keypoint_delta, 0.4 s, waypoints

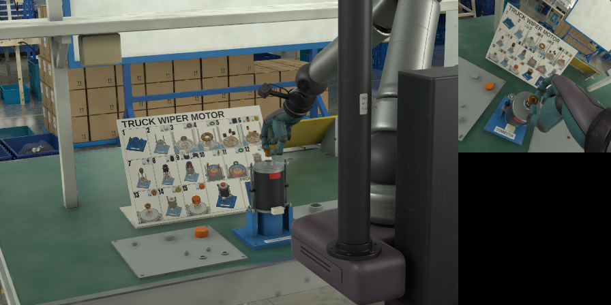R 87 458 1802, -17 98 -3, -38 -4 92, 7, tips 18 31 107, 18 62 108, 7 44 65, -10 42 58, -21 41 52. Base. Camera 662, -1 24 97, 100 3 0

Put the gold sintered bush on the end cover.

R498504502500500503506502490t500503499i501496498m500500500r500500500l501500500 B500500500
